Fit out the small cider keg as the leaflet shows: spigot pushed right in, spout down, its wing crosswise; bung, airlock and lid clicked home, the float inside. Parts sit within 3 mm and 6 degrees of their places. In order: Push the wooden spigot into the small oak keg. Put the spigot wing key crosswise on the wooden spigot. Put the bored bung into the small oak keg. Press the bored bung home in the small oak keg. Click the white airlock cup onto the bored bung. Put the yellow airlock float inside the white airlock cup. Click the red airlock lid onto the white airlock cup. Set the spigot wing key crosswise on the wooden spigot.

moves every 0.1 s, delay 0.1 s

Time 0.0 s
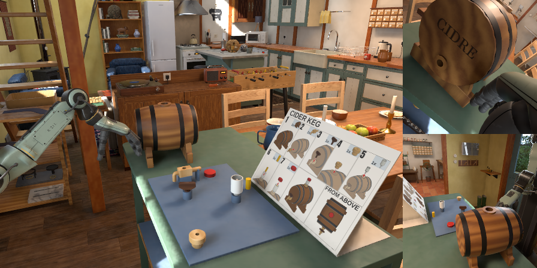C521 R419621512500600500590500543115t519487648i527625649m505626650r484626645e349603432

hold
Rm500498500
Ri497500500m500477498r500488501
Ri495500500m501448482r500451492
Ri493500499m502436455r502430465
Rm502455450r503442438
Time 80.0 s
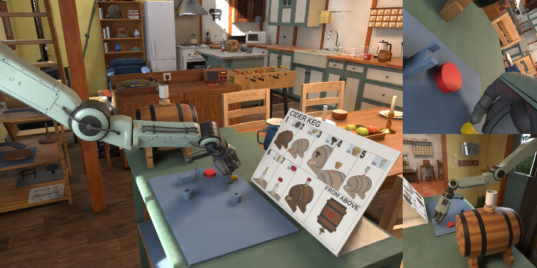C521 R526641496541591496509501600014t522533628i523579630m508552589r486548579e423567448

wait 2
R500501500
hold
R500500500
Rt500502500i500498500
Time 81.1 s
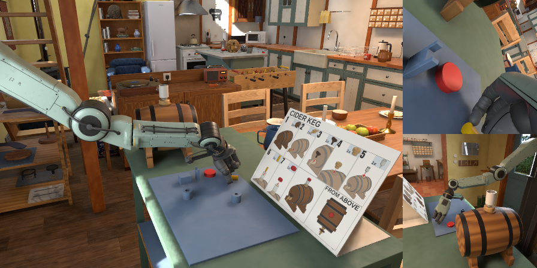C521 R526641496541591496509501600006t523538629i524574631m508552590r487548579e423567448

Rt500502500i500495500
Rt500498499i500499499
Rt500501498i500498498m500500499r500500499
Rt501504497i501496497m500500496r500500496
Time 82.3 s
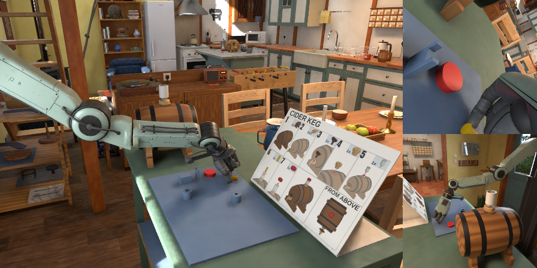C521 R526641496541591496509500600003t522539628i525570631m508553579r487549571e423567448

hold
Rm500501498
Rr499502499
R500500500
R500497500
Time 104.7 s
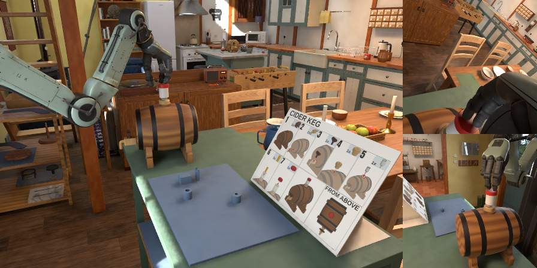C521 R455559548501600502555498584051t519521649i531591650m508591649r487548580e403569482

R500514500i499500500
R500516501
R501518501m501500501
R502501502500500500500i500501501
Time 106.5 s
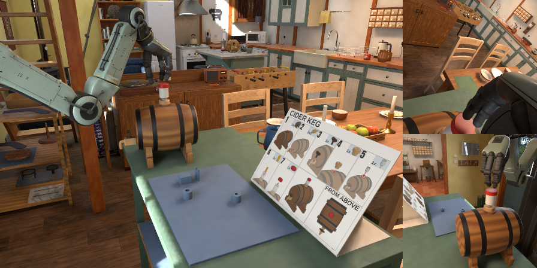C521 R456557548502600503555497584051t519521649i531591650m508592650r487548580e404568483

R499504498499500501500
R499505499
R500505500
R500506500
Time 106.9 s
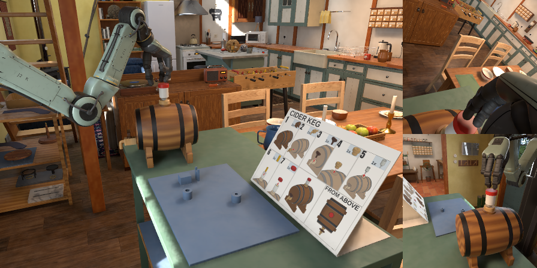C521 R455559548501600502555498584051t519521649i531591650m508592650r487548580e403569482

R500505500
R500505499
R500508499
R500510500m501499500
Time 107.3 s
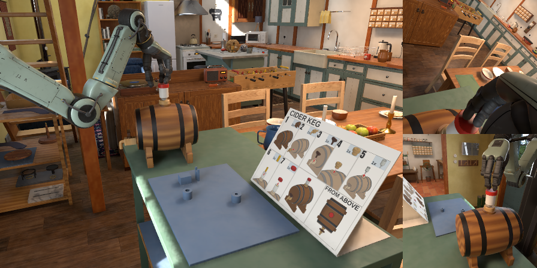C521 R455559548501600503555497584052t519521649i531591650m508592650r487548580e403570482

R501512500
R501514500
R500516500m500500501
R500518500
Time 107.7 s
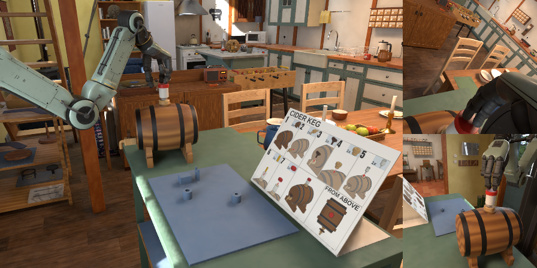C521 R455560548503600505555494584051t519521649i531591650m508591649r487548580e402571480

R501520500
R501522500
R501524501
R503502503500500500500
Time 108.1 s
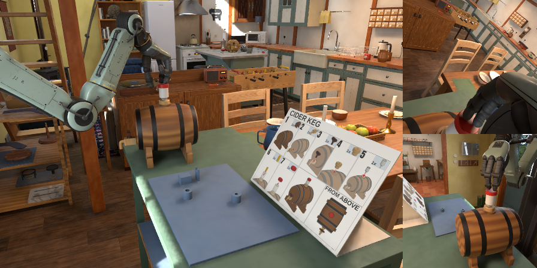C521 R455560548504600507554492584051t519521649i531591649m508591649r487548580e401572480

R503502503499500501500m501500502
hold
Rm500501501
Rm500502501
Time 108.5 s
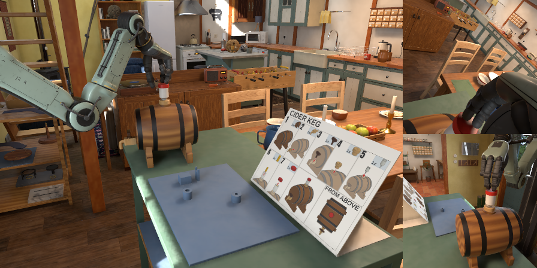C521 R456560548504600507554492583050t519521649i531591650m508590650r487548580e402572480

Rm500502500
R500502501
R500495501
R500487500
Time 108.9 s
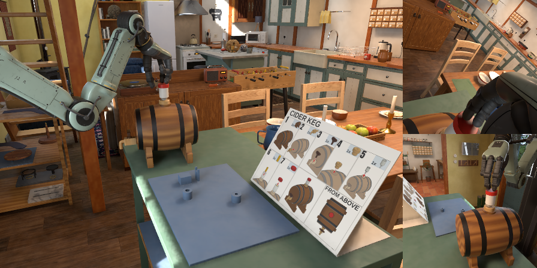C521 R456560548504600507554492584051t519521649i531591650m508592650r487548580e402572480

R500488500m500499500
hold
hold
hold
R500500499
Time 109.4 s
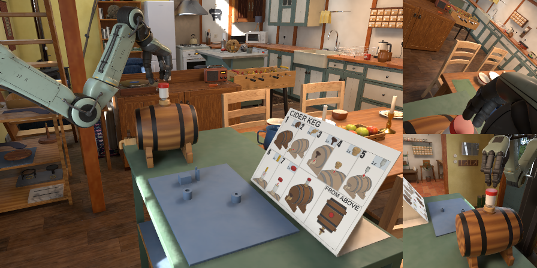C521 R456556548503600506554493584051t519521649i531591650m508591650r487548580e403569482

R499502498498500501500
R499504497497500501500
R499504499498500501500
R499505500
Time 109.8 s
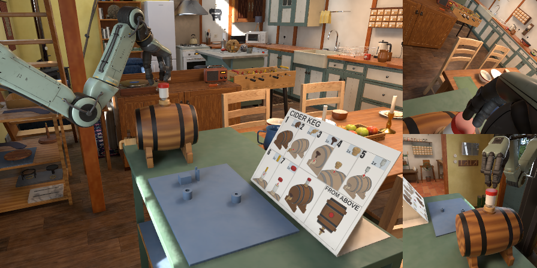C521 R455557548502600503555496584051t519521649i531591650m508591650r487548580e403569482

R500506500
R500505500
R500505500
R500506500
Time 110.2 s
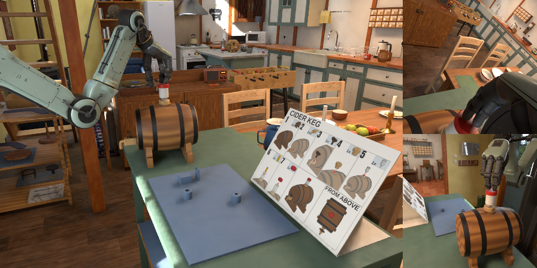C521 R455559548502600504555496584051t519521649i531591650m508591650r487548580e403570481

R500507499
R500510499
R500512500
R500514500
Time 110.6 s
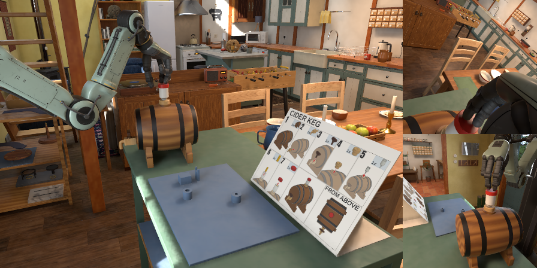C521 R455560548503600505554494584051t519521649i531591650m508591649r487548580e402571480

R501516500m500500501
R501518500i500501500
R501520500
R501522501
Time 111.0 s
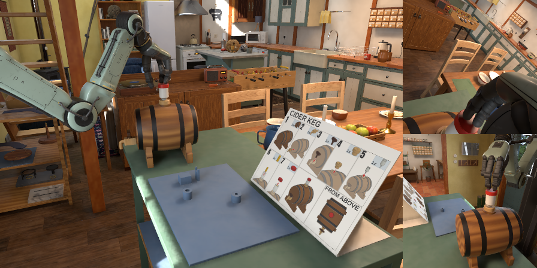C521 R455560548504600507554491584051t519521649i531591649m508591649r487548580e401572479

R501524501m500501502
R501526500
R501528500i500501501
R503503504500500500500i500501502
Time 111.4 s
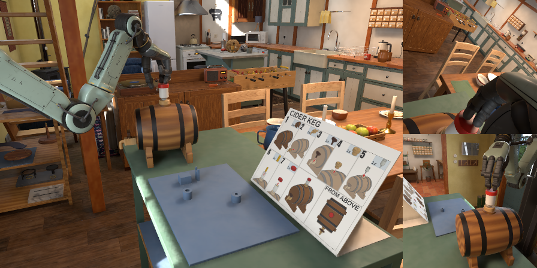C521 R455560548506599509554489583051t519521649i531591649m508591649r487548580e400574478

R504503504499500501500m500501503
hold
Ri500499500m500501501
R499504499i500500499
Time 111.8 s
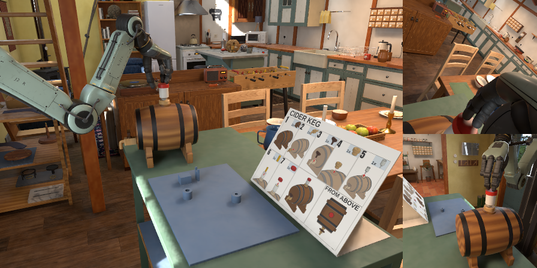C521 R456560549506599510554488583051t519521649i531591651m508590650r487548580e401574479

Rm500501500
R501504501
R500497501
R500488500
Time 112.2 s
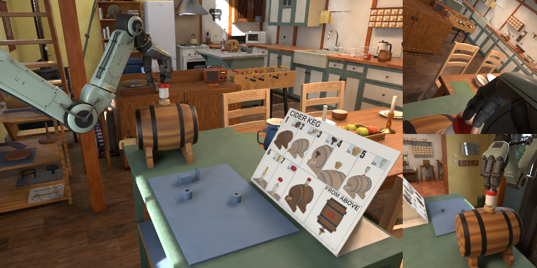C521 R456560549506599509554490583051t519521649i531591650m508592650r487548580e401573479

R500487499
hold
R500499500m500499499
hold
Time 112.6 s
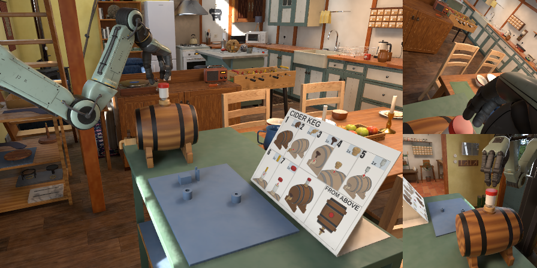C521 R456556548505600508554490583051t519521649i531591650m508592650r487548580e403571481

hold
hold
R504500507497500501500t500498500i500502500m500502500
R508501514495500503500
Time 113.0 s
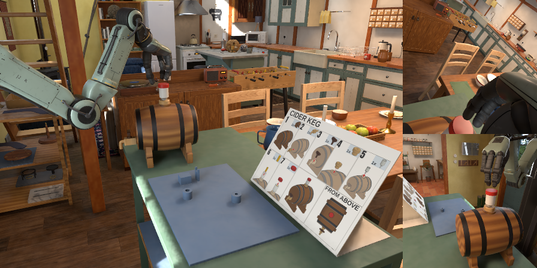C521 R457556550504600507554492584051t519521649i531591650m508591649r487548580e403569482

R509505516495500503500t500497500i500503500m500503500
R508509514495500503500t500499500i500501500m500500501
R505513508i500499500
R501514501t500501500i500499500m500499500
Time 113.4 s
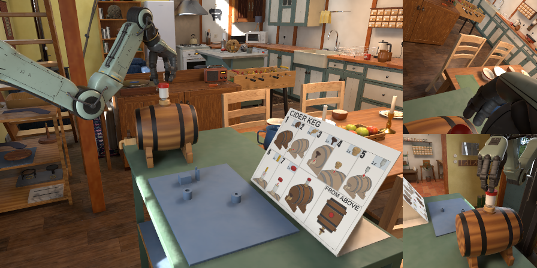C521 R460560555500600499554501584055t519519649i531593650m508593650r487548580e405564486

R499510498
R500503499
hold
Rt500502500i500499500m500498500
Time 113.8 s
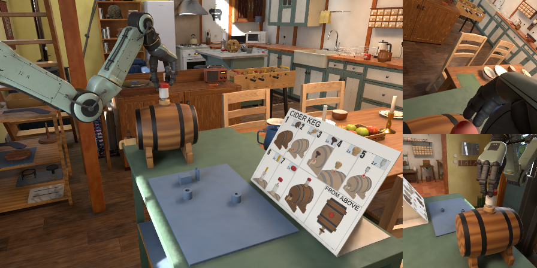C521 R460562555500600500554500584054t519519649i531593650m508592650r487548580e404566485

Rt500505500i500495500m500495500
hold
Rt500504500i500496500m500495500
Rt500504500i500496500m500495500
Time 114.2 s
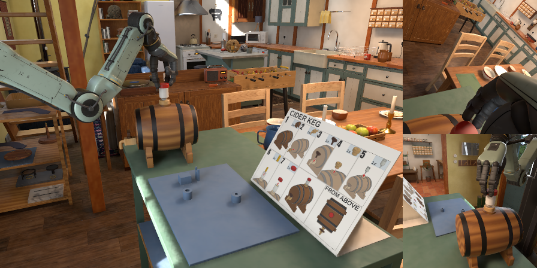C521 R460562555500600500555500584044t519524649i530588650m508587650r487548580e404566485

Rt500504500i500496500m500495500
Rt500504500i500496500m500499500
Rt500501500i500501500
Rt500507499i500498500m500496499r500500499
Rt501514497i499494499m500493498r500500496
Rt501515497i499492499m500492498
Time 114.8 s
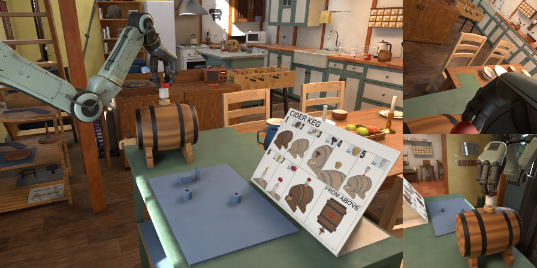C521 R460562555500600500555500584038t520527649i531585650m508584650r487548578e404566485

R500499500t501516496i499491498m500491497r500500496
Rr500500497
R500498500r500500497
R500497500t501518496m499490497r500501497
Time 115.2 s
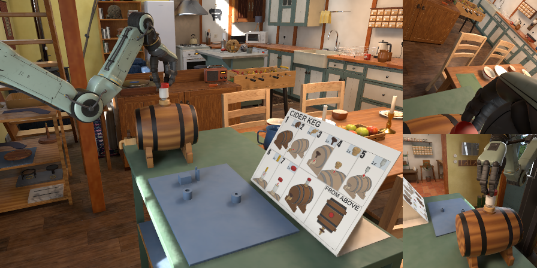C521 R460562555500600500555500584037t520528648i531584650m508584650r487548573e404566485

Ri499491498r500501497
Rr500501497
Rr500501497
hold
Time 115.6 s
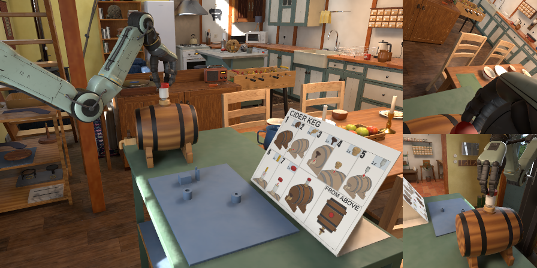C521 R460562555500600500555500584037t520527649i531584650m508583650r487550569e404566485

hold
Rm500491497r500502499
R499496500
hold
R500496500
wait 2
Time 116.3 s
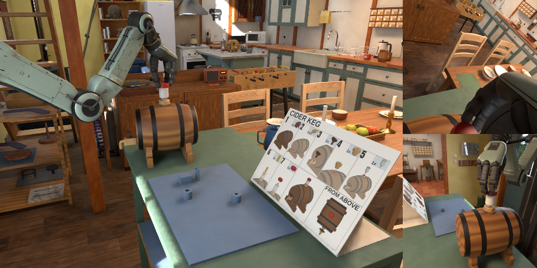C521 R460562555500600500555500584037t520527649i531584650m508583650r487552568e404566485

R499498499
R499501499t500514497i499494499m500494498
Rt500505499i500498499m500498499
Rt500499500i500501500m500501500
hold
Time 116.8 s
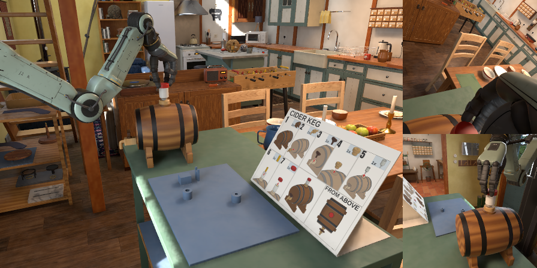C521 R460562555500600500555500584040t519526649i531585650m508585650r487552568e404566485

R500500500t500499500
Rt500499500i500501500m500501500
Rt500497500i500503500m500503500
Rt500494500i500507500m500508500r500498503
Rt500495500r500497507
Ri500503500m500504500r500497508
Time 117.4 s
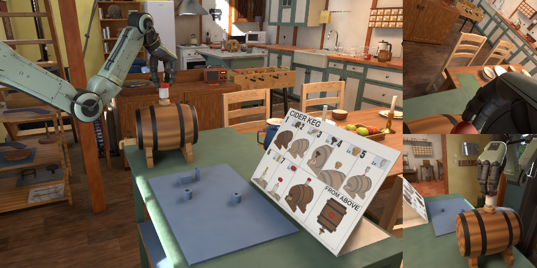C521 R460562555500600500554500584050t519521649i531590650m508590650r487551569e404566485

Rr500499507
Rr500500505
R500499500t500499500i500501500m500501500r500500503
R500491500
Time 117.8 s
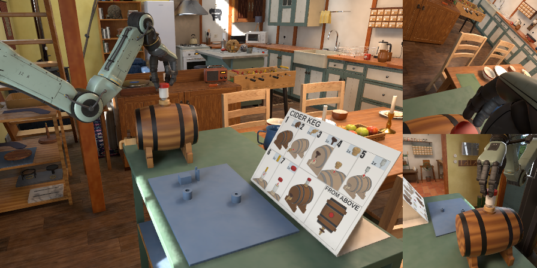C521 R460562555500600500554500584054t519520649i531592650m508592650r487549578e404566485

R500482500t500499500i500502500
R500479500t500498500i500502500m500502500r500500501
R500482500
R500490500t500499500
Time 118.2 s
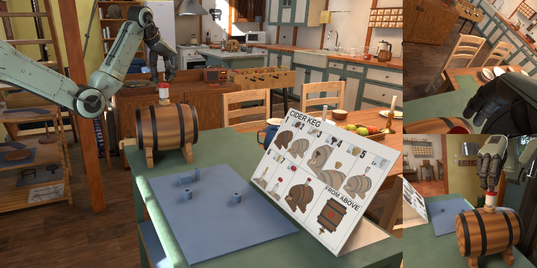C521 R460555555500600500554500584057t519518649i531594650m508594650r487549580e407562487

hold
hold
hold
Rt500499500i499502500m500499499
Rt500493501i497509502m499487494
